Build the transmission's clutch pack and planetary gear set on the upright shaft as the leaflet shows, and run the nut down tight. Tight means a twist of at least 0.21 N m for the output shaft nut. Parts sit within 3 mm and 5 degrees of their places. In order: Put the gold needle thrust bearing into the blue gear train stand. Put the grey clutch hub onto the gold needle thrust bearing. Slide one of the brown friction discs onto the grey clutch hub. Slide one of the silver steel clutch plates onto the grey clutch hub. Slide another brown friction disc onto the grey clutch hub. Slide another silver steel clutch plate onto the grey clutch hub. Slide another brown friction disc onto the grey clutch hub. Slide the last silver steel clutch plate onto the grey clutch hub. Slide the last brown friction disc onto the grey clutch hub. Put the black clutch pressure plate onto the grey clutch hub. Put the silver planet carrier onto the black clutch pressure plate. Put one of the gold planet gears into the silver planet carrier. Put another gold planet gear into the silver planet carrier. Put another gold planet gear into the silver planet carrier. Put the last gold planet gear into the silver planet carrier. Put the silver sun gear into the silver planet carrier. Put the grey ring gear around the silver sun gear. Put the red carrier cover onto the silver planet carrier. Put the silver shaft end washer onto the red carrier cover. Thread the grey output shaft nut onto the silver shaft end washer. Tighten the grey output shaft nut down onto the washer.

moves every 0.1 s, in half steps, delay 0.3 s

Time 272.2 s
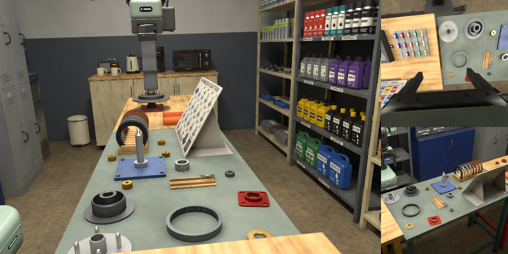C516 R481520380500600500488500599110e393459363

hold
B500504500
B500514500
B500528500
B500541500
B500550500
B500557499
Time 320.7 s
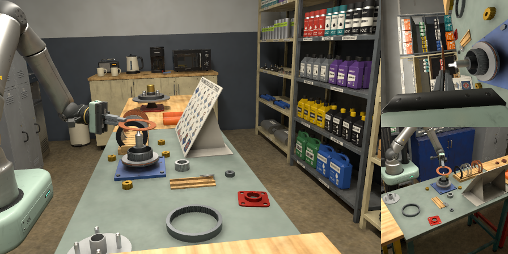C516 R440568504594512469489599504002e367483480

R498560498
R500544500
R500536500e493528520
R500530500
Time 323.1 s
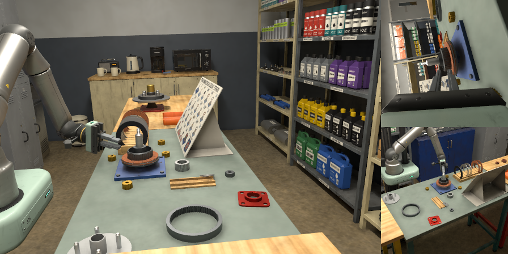C516 R431589511592520466484598515018e364497492

R495470542531514514500
R496470540531514516500
R495472542529514516500
R495472542529514514500
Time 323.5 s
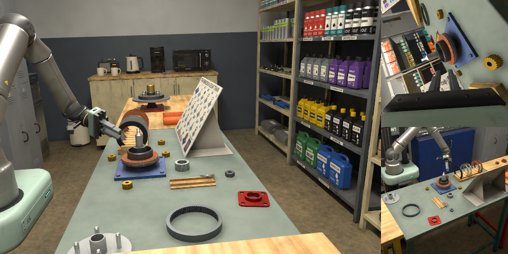C516 R430582520585538464477589538018e368490487

R495472542531514514500
R495472542531514514500
R495472544531514516500
R495470546531514516500
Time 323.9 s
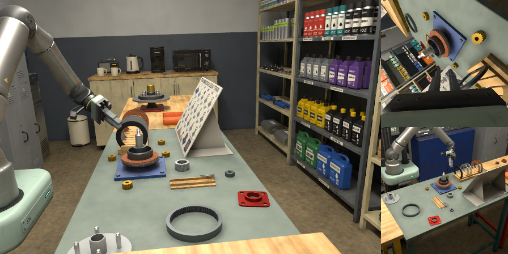C516 R429576529576555465473575561018e372485482

R495470544529514514500
R493470544529514514500
R493470546531514514500
R495472546531514514500
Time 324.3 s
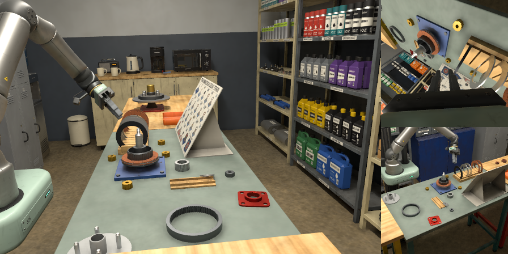C516 R428569539566570473474555579018e375482479

R495476546531512516500
R495482546531512516500
R495490546531514514500
R493512542527514514500
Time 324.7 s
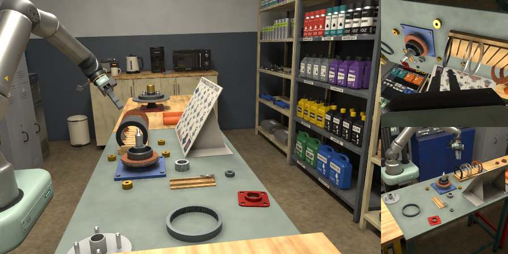C516 R426563549555582484478533592018e378480476

R496538534523510511500
R498552526518506507500
R499554514508504504500
R500538504
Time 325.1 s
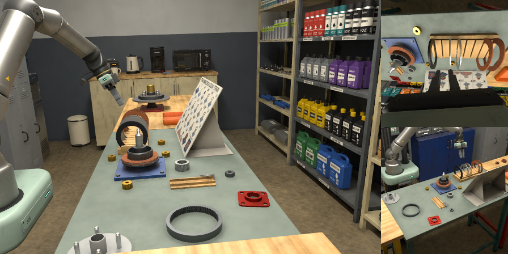C516 R425563558545589498486510599018e381480476

R500518500502500500500
hold
hold
hold
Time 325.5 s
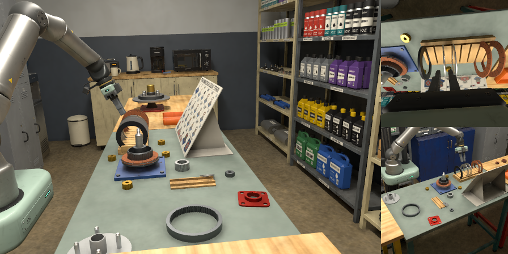C516 R425573561542591501488504599018e382483479

R506512500
R512526501
R516536501498500500500
R516534501
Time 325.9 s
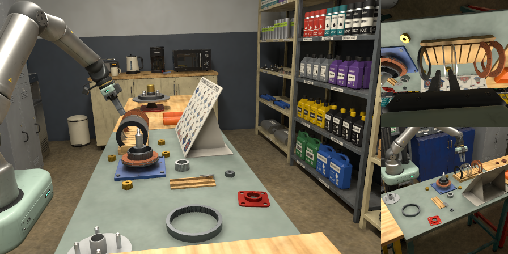C516 R425573561542590502488503599018e382483479

R512524501
R506512500
hold
hold
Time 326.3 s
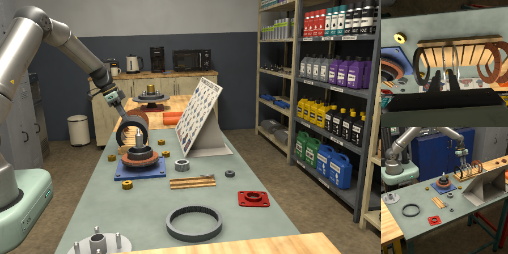C516 R428581561543590501488504599018e384486482

R500500500500500500482
hold
hold
hold
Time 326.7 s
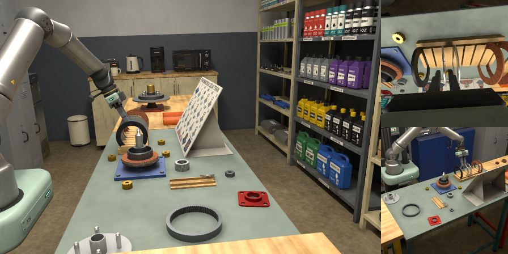C516 R429581561543590501488504599016e384487482

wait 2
R500476500
R500446500
R500416498
R500398496498498498500
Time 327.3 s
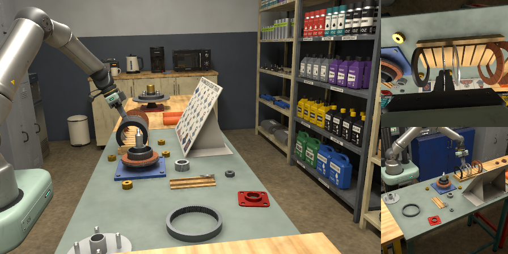C516 R429581561542591501488504599003e384487482

R501394488490496495500
R501400478483492491500
R502424470477490487500
R502450462473488484500
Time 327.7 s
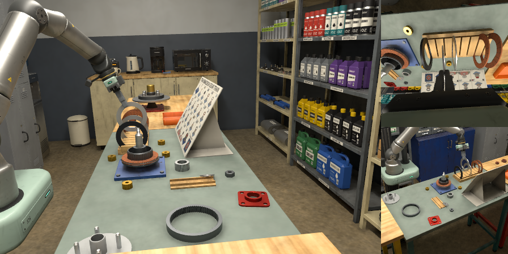C516 R429562560543590501487506599003e383482477

R502476460469486484500
R503490458469486484500
R505500458469488484500
R505502458469486484500
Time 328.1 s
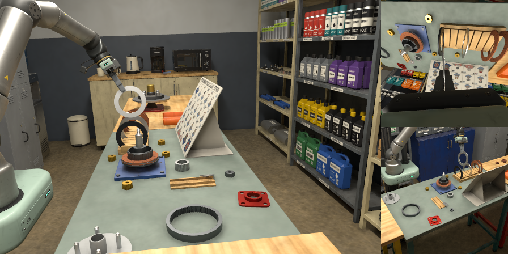C516 R429548553552585488480525595003e381478474

R505506456467486484500
R507506454467486482500
R507508454469486484500
R507510454469486484500
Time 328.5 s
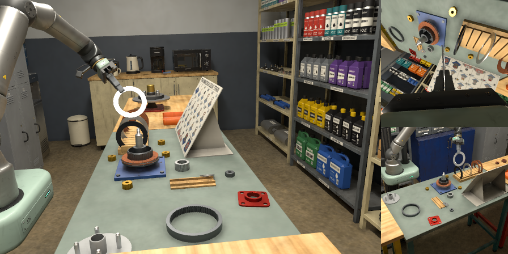C516 R430548544564573476475549583003e378478473

R509512452469486484500
R511516453469486486500
R511518451469486486500
R511520451467486484500
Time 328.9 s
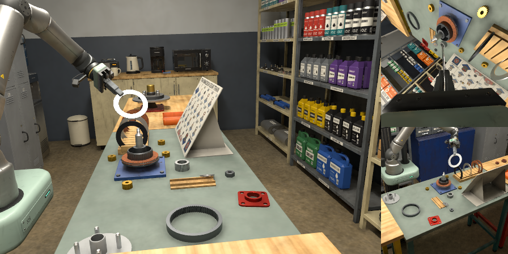C516 R432550534575558467474571566003e375477472

R511520451467488484500
R513524447469488486500
R515528447469486486500
R515528447469486486500
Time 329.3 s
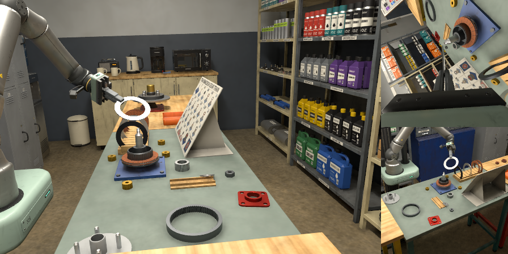C516 R434554523584540464477587543003e372476472

R515530449469486486500
R513532451471488488500
R510532465479492491500
R505528478486494493500
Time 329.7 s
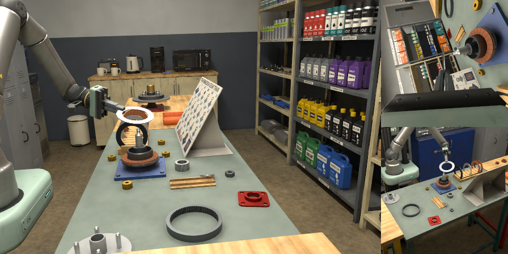C516 R438560511591523466483597519003e371477473

R503516490
R500504498498500500500
hold
hold
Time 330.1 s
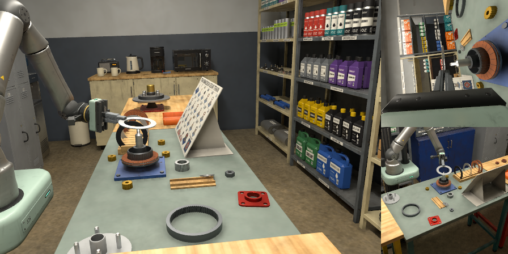C516 R440566504594512470489599504003e370481478

R500518500
R500540500500500498500
R500562502
R500576502
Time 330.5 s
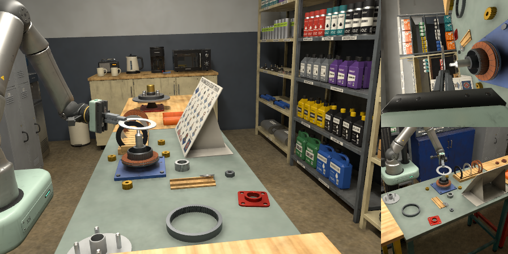C516 R440567504594513469488599504003e371481478

R500572500
R500560498
R500546498
R500536500
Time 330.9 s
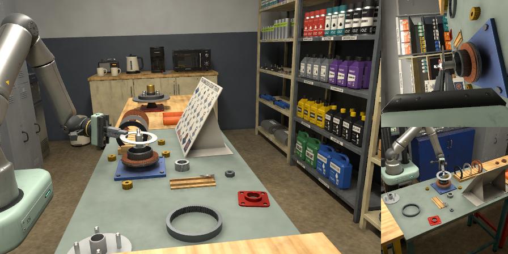C516 R440581504594512469489599504003e371490487

R500528500
R500524500
R500514500
hold
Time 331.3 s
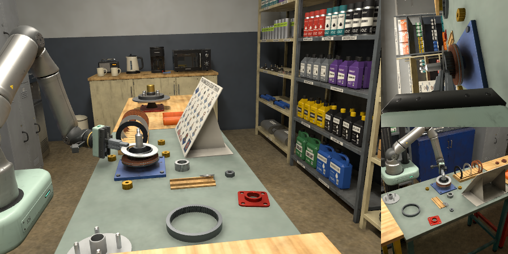C516 R440591504594512469489599504003e371498493

hold
R500500500500500500510
R500500500500500500507
hold
hold
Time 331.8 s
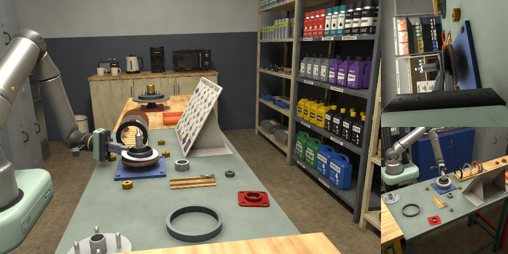C516 R440594504594512469489599504003e371501495

R498500500
R484500505
R465498510
R453490511
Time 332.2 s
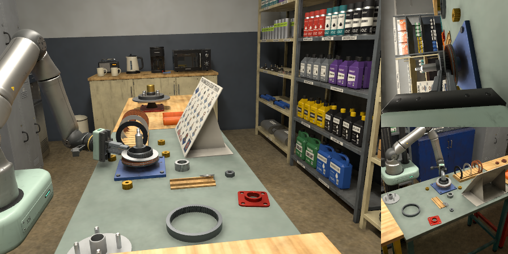C516 R440594504594512469488599504009e371501495

R449478511
R449462515508502502500
R448452527516504505509
R459458544526506506500
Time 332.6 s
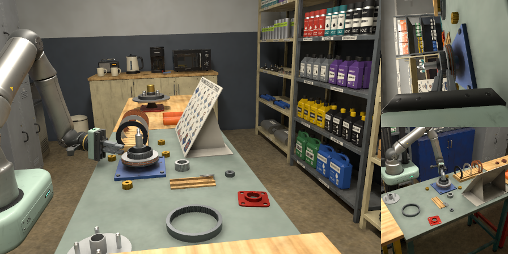C516 R433593506594512469489599504009e368500495

R472472558532508508500
R482482565534508508500
R488488567536508508500
R494492570535508510500
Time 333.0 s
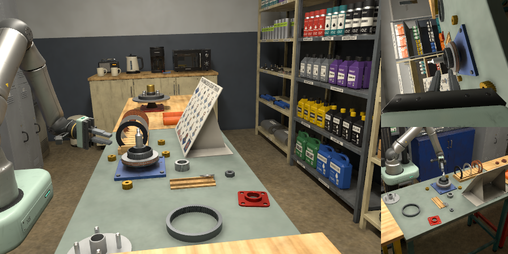C516 R423584512593519469486598516018e365493489

R496496570535508510500
R496496570536508508500
R494496572536508508500
R494496572535508510500
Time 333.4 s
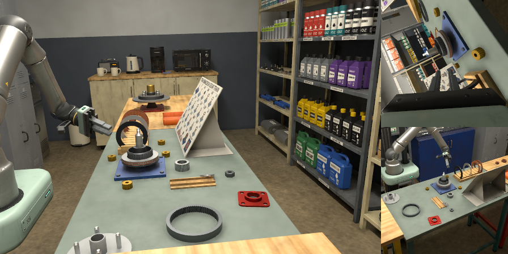C516 R420581527589533470481589542018e366491488

R496494572535506510500
R496494572535506510500
R496494572534508508500
R494496572534508508500
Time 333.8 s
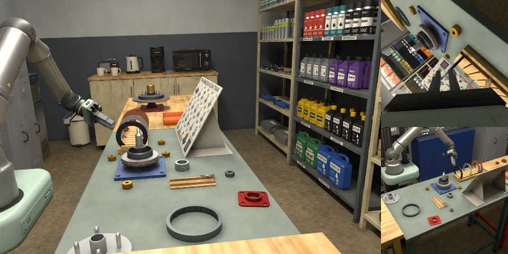C516 R419580543585547475480573565018e368493489

R494494572535506510500
R494494572535506510500
R496494572536508508500
R496494572536508508500
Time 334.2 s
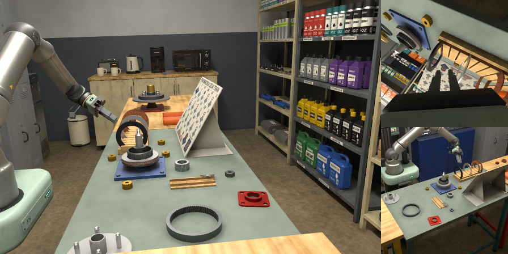C516 R418579559580558483480552583018e369496492

R496494574535506510500
R494496574535506510500
R494498570534508508500
R495502554528506506500
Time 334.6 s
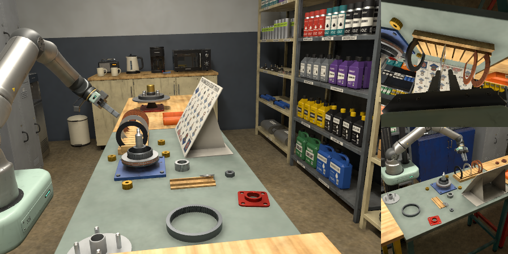C516 R416577575575566495483526595018e370501495

R498506538520502505500
R499504520510500503500
hold
hold
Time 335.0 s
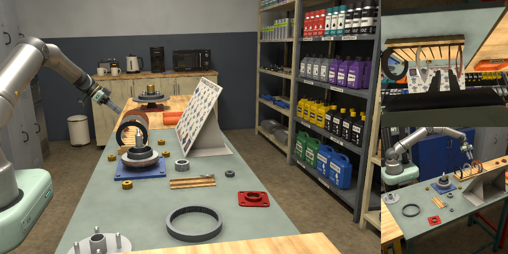C516 R415577589571570508488501599018e371507499

hold
R510510501
R522520503
R530528504
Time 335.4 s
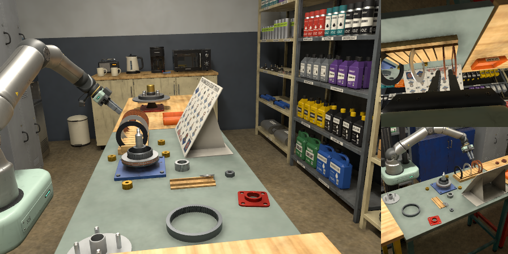C516 R415577592570570511488497599018e371508499

R528528504
R520518503
R510508503
hold
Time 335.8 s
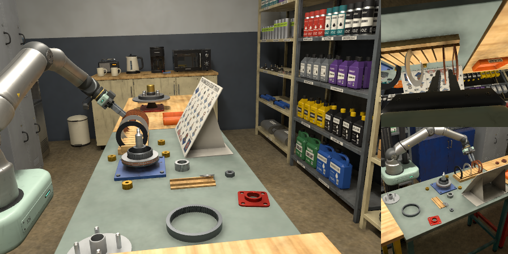C516 R420582592570570511488497599018e373510500

R500502500
R500500500500500500482
R500500500
hold
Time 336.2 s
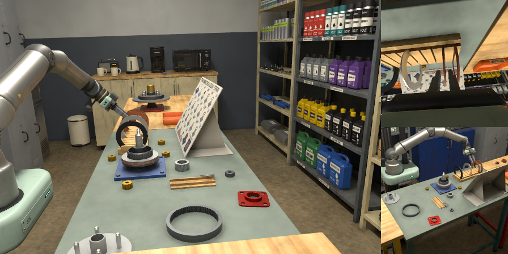C516 R422584593570570511488497599018e375512501

hold
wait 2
R500476500
R500448498
R500420496498500500500
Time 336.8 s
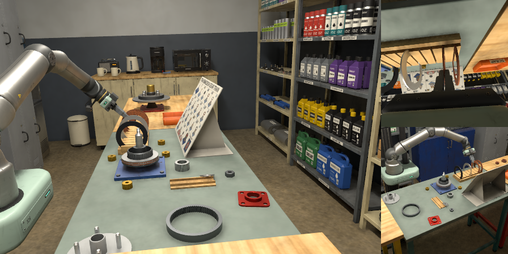C516 R422584593570570511488497599002e375512501

R501404490494500498500
R505400476486498495500
R508406460478496493500
R513428451471496490500
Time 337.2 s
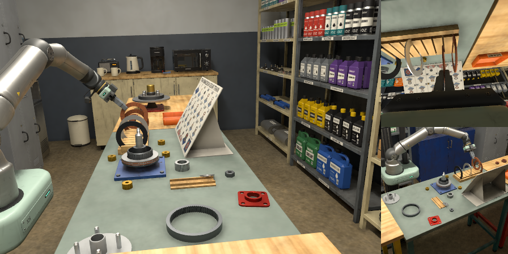C516 R422571592570571510487498599002e375508499

R513450445467494488500
R513468443465494488500
R514476441465494488500
R514484441465494488500
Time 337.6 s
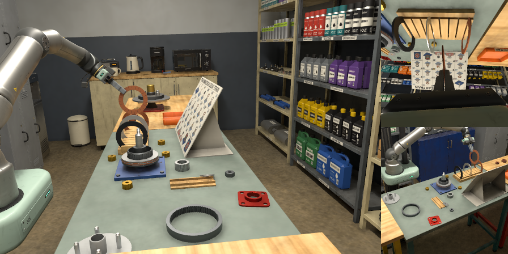C516 R424553583574567500485517597002e375500494

R514488439465494488500
R514490437465494488500
R514494435467494490500
R514498435467494490500
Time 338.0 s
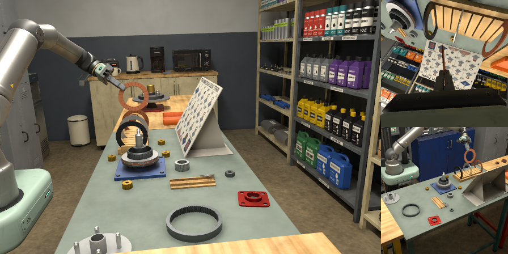C516 R427548570580559487482543588002e373494490

R514500433465494490500
R514504429465494490500
R515508425464494492500
R515514423464494492500
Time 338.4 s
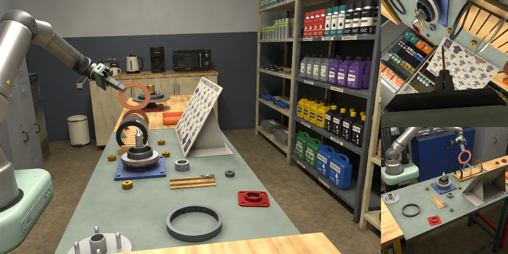C516 R430547555585547478482566573002e372488485

R515520423464494492500
R515524419464492492500
R517530415464492494500
R517534413464494494500
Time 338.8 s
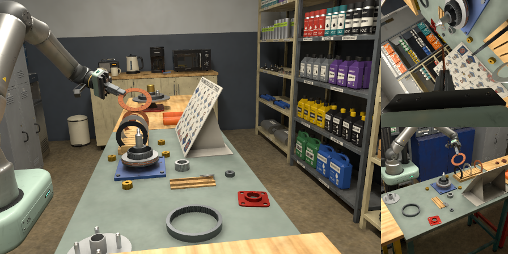C516 R433550539589535471484584551002e371483480

R515538413464494494500
R513542413466494494500
R515542419468494494500
R511538443478496497500
